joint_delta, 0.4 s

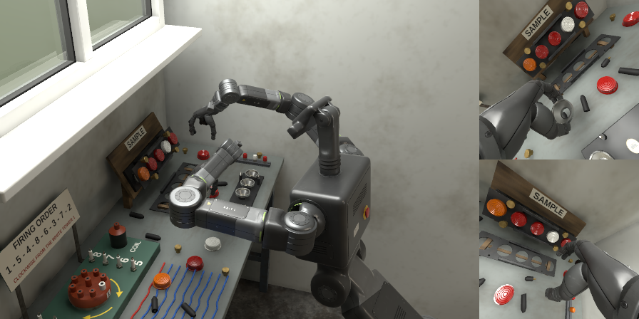R joints 113 40 -81 86 -107 83 -134, 619 -199 233, 0 0 -100, 100 0 0, 74, tips 15 2 124, 24 91 126, 7 91 126, -10 40 66, -22 39 59. L joints 101 16 -84 105 56 -95 88, 505 -21 116, 1 0 -100, -100 -4 -1, 49, tips 15 -14 124, 24 -78 126, 6 -79 125, -10 -43 56, -22 -42 51. Torso joints 191. Base. Camera -294 1261 1132, 39 -77 -51, -88 -47 2

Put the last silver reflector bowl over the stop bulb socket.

R501500500500500501500499t500499500i500500500m500500500r500500500l500501500 L517385472536520460619485t501482497i499509499m500509498r500500500l501500500 B500500500
